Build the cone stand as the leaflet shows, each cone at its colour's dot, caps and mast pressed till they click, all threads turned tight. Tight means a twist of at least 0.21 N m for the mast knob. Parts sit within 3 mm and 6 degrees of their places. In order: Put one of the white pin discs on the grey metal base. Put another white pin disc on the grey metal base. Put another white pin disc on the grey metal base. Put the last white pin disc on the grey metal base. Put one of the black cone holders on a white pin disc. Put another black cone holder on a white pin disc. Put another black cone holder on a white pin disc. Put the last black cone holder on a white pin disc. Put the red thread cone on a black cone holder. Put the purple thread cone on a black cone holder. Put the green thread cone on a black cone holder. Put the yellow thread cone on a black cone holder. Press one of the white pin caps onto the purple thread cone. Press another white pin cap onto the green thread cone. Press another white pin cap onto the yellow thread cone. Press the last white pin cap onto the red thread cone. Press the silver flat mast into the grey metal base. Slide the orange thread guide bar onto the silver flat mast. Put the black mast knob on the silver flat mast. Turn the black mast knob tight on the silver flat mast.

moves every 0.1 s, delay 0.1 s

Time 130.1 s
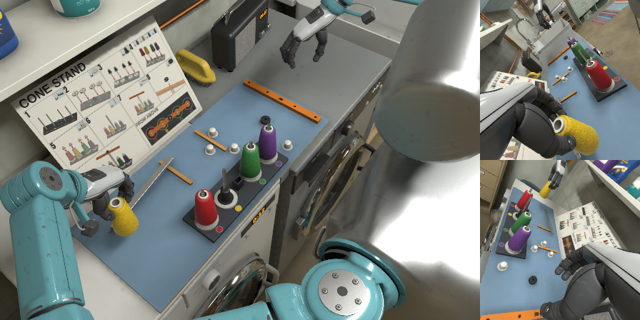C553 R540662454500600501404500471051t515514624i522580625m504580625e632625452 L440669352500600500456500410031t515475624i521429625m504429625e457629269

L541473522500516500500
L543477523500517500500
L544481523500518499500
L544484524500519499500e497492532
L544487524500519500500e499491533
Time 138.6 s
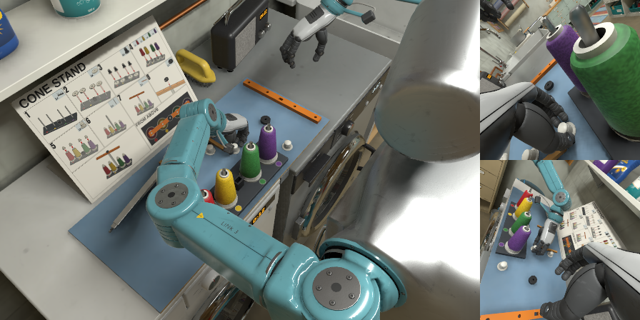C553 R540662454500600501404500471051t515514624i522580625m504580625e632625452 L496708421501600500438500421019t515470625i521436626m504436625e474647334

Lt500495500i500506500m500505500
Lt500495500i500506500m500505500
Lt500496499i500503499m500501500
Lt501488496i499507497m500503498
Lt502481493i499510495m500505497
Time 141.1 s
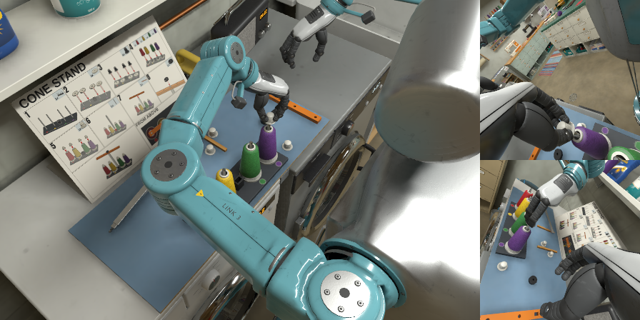C553 R540662454500600501404500471051t515514624i522580625m504580625e632625452 L517671412501600500407501463009t515465624i521442625m504439625e474630339

hold
L499504498503500499500
L498507497505500499500
L498507497504500499500
L499505499
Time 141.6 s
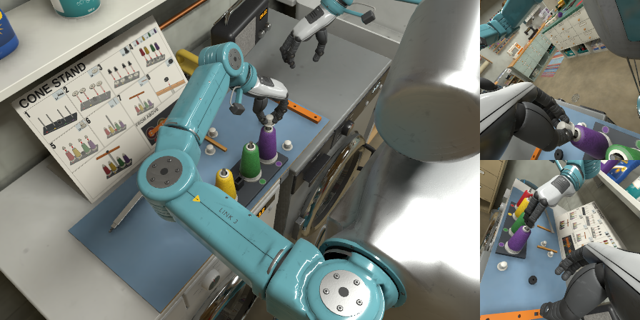C553 R540662454500600501404500471051t515514624i522580625m504580625e632625452 L517672412502600504407503463009t515465624i521442625m504439625e473632337

L500505500
L500505501
L500503500
hold
hold
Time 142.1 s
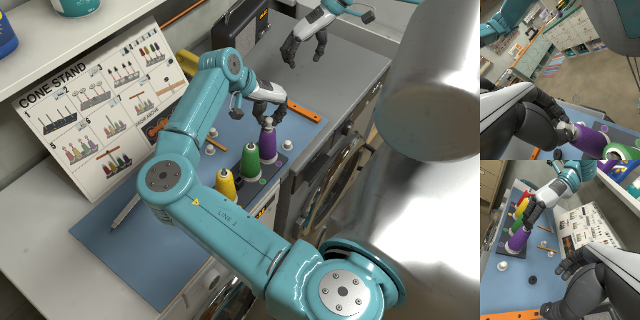C553 R540662454500600501404500471051t515514624i522580625m504580625e632625452 L517674412502600505407504463009t515465624i521442625m504439625e472633336

L500505500t503482494i499512496m500509496
L500510500
L500511500
L500509500
L500509500e499501498
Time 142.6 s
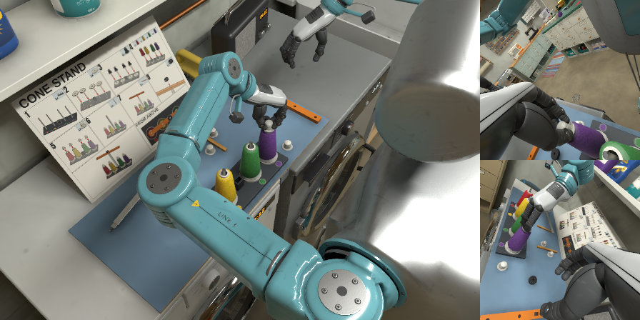C553 R540662454500600501404500471051t515514624i522580625m504580625e632625452 L517677412502600505407504463009t516465624i522442625m504440625e472635336

L500509500500500500500
hold
hold
L499503500
L499498500
L500498500
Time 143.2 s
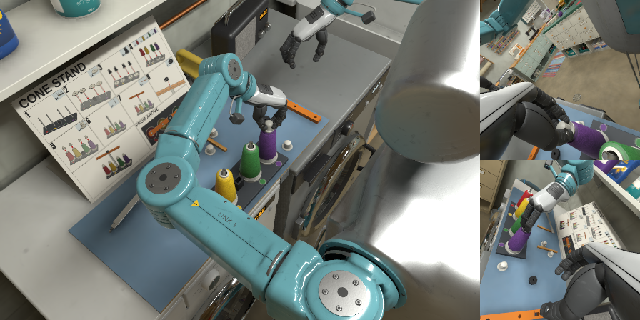C553 R540662454500600501404500471051t515514624i522580625m504580625e632625452 L517677412502600505407504463009t516465624i522442625m504440625e472634336

L500498499
hold
hold
Rt501504500i500497500m500497500 Lt501486495i499509497m501506497
Rt501507500i500492500m500492500 Lt500495499i500503499m500502499
Ri500489500m500488500 Lt500501500i500499500m500499500
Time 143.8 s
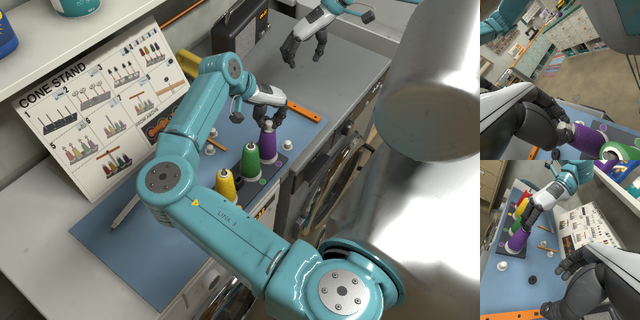C553 R540662454500600501404500471048t515515624i522578625m504579625e632625452 L517677412502600505407504463010t516465624i522442625m504440625e472634336

Rt500505500i500495500m500495500 Lt500501500i500499500m500499500
Rt500504500i500496500m500495500 Lt500502500i500498500m500498500
Lt500502500i500498500m500498500
Rt500504500 Lt500506500i500494500m500495500
Ri499497500 Lt500507500i499493500m500493500
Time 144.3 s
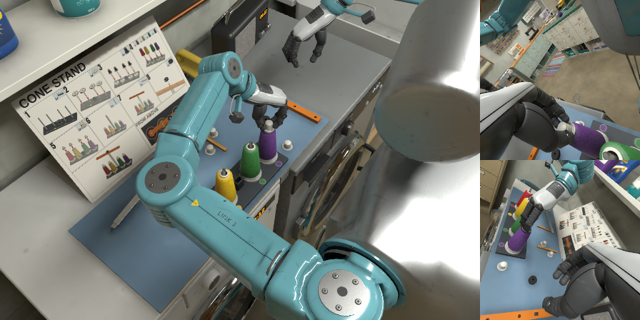C553 R540662454500600501404500471031t516522624i522569625m504569625e632625452 L517676411502600505407504463016t515468625i522438626m504436626e472634336

Rt500507499i499494499m500498500 Lm500496500
Rt500501500i500499500m500499500
Ri500502500m500501500
Rm500501500
R500501499 L500499500
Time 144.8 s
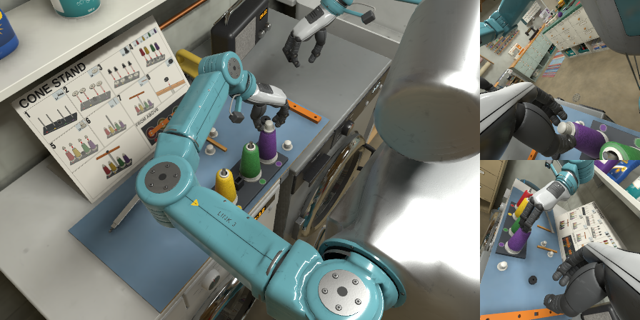C553 R540662454500600501404500471027t515526624i521567625m504568625e632625452 L517676412502600505407504463028t515475625i521432626m504431626e472634336

R498506494499502500500 L499492499
R497513487499504499500 L497483497500499500500
R495522479500505499500 L490476489500496500500
R493529473500506500500 L482474481500493500500
R491534468500508500500 L474478471499490500500e477486465
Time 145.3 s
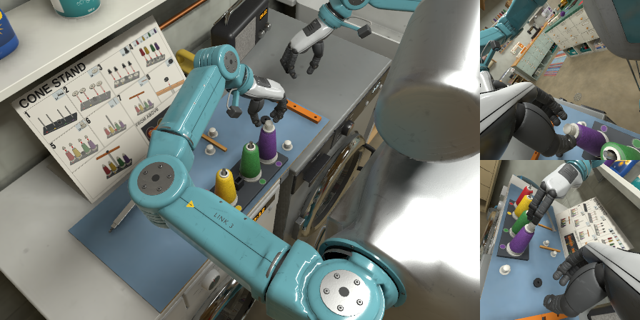C553 R538669448501600500403501477028t515525624i521568625m504568625e632626452 L514669409502600505409504460028t515475625i521432626m504431626e470631333

R491537465500509500500 L469482465499488499500e475488456
R491540464500509501500 L467487462499486499500
R491540465500508501500 L466491462499485500500
R492537469499507501500 L465494461499484500500
R494533475499506500500 L465496461498484500500e489496448
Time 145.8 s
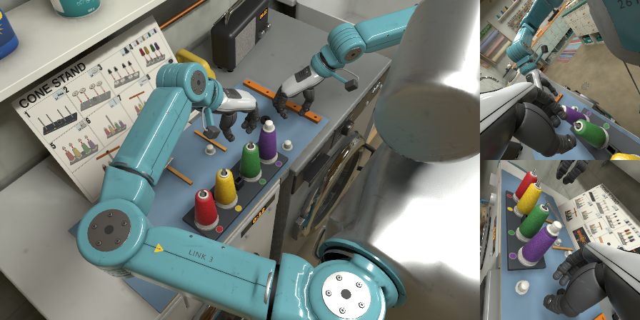C553 R534689430500600500400500491028t515525624i521568625m504568625e627631454 L497661390501600505421504439028t515475625i521432626m504431626e458626311

R496528482500505500500 L465497461498483499500e493495447
R498522489 L466498461498482499500
R499512495 L466499461499482500500
R499504499 L466500462499482500500
L465501462498482500500
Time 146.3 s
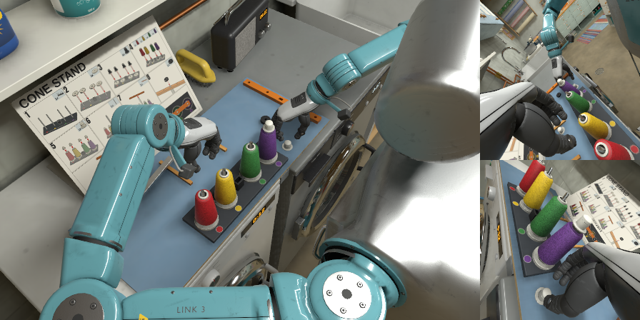C553 R532700423500600499400500497028t515525624i521568625m504568625e621638455 L479660370500600504444503417028t515475625i521432626m504431626e454625283

L465501461498483500500
L465501461498484500500e513496455
L465502461499484500500e515497458
L465502461499484500500
L466503461499485500500
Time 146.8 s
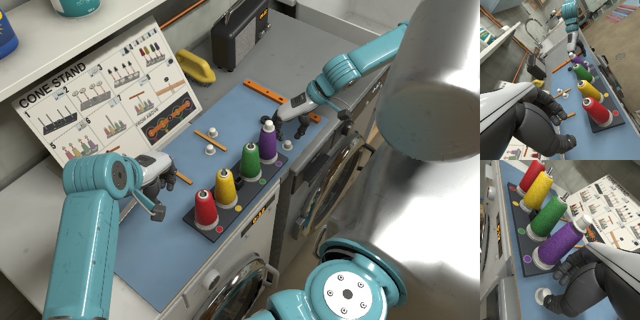C553 R532700423500600499400500497028t515525624i521568625m504568625e621638455 L460661350500600502472502404028t515475625i521432626m504431626e460624259

L468502465499487500500
L473502469499489500500
L479502476499491500500
L484502483499494500500
L491501491499497500500
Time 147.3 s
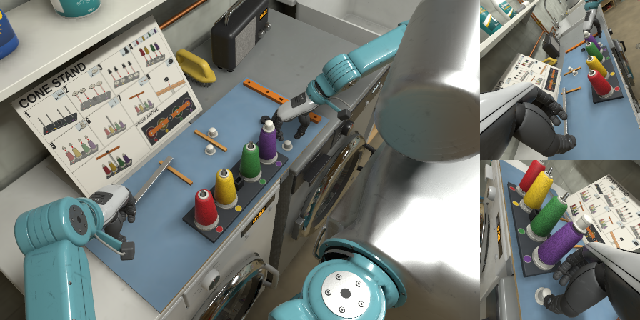C553 R532700423500600500400500497028t515525624i521568625m504568625e621638455 L446662334501600501493501400028t515475625i521432626m504431626e467625245

hold
hold
hold
hold
R500507500500501500500
R500514500
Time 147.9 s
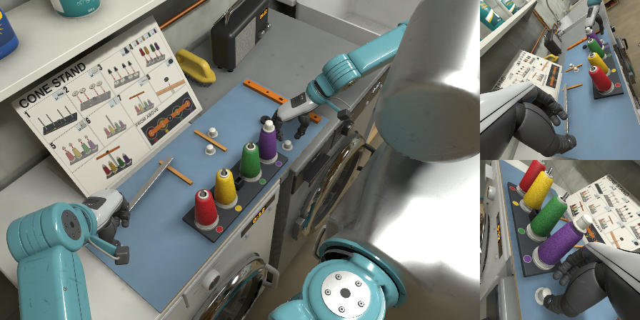C553 R532700423500600500400500497028t515525624i521568625m504568625e621638455 L444662332500600500494500400028t515475625i521432626m504431626e468625244

R500518500 L500500500
R500516501
R500513500
R500509500
R500505500
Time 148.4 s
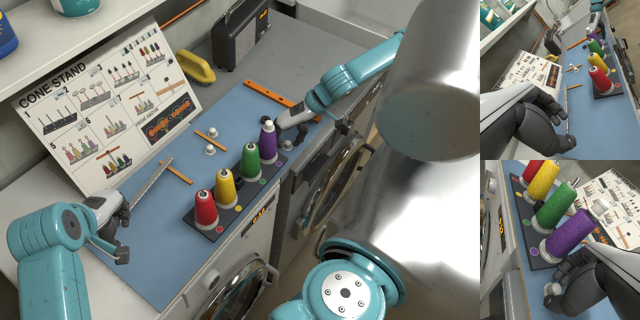C553 R532708423500600499400500498028t515525624i521568625m504568625e620641454 L444662332500600500494500400028t515475625i521432626m504431626e468625244

hold
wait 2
Rt500505500i500495500m500495500
hold
Rt500505500i500495500m500495500
Rt500504500i500495500m500495500
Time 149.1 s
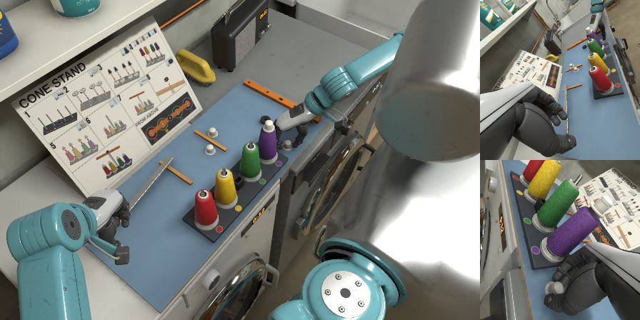C553 R532709423500600500400500498021t516528624i521565625m504565625e620642454 L444662332500600500494500400028t515475625i521432626m504431626e468625244

Rt500504500i500495500m500495500
Rt499504500i500495500m500495500
Rt499501500i500499500m500499500
Rt500508497i500496498m500497498
Rt501516495i500492497m500495497
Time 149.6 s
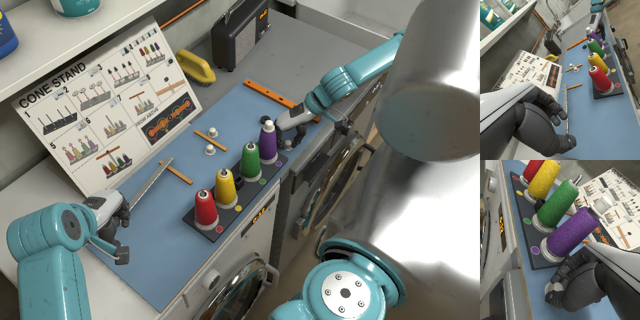C553 R532709423500600500400500498014t515531625i521559626m504561626e620642454 L444662332500600500494500400028t515475625i521432626m504431626e468625244

Rt502520493i499489495m500492496
R500495500t501515495i499492497m500493497
R500487500t501512496i500493498
R499476500i500494498
R498466499500499500500e502483503
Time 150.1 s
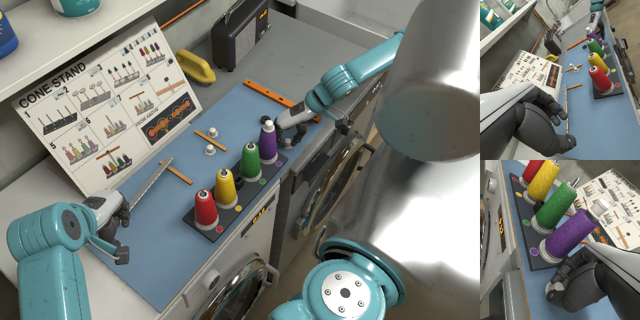C553 R532707423500600499400500498011t515533624i521558625m503562626e620641454 L444662332500600500494500400028t515475625i521432626m504431626e468625244

R498458498
R497451496500498500500
R494449494500496500500t502513496i500493498m501492497
R490449490500495500500t502515495i499492497m501491496
R485453485500492500500t502517494i499490496
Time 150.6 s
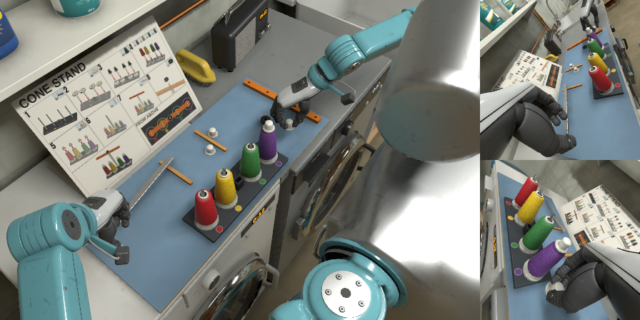C553 R530684422500600500400500495011t515533624i521558625m504562626e620632456 L444662332500600500494500400028t515475625i521432626m504431626e468625244

R479458480500488500500t502515495i499492497e467483504
R475469476500485500500t502514496i500493498m501492497e462484503
R474482474500483500500t502513496i500494498
R473493473500482500500
R472500472499482500500m500492496
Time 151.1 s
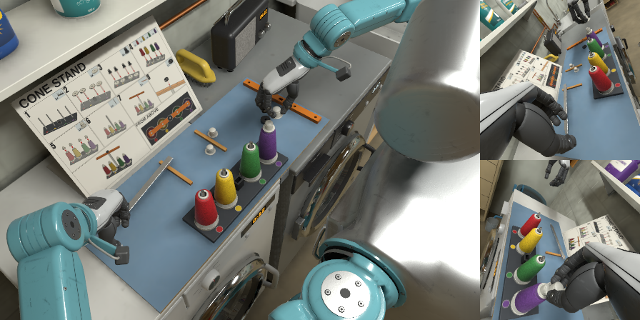C553 R519666411500600500404500473011t515533624i521557625m504562626e603624457 L444662332500600500494500400028t515475625i521432626m504431626e468625244

R473505473499484500500
R477510477500488500500
R484512483500492501500
R491513491500495501500
R497510497
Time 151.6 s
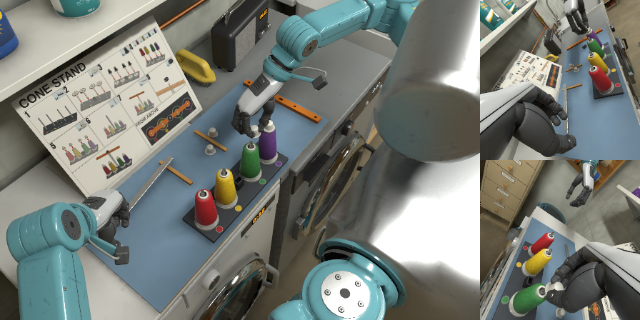C553 R507668399500600500414500449011t516533624i521557625m504562626e585627455 L444662332500600500494500400028t515475625i521432626m504431626e468625244

hold
R500501500
hold
hold
R500503500499500501500
R500506500499500502500
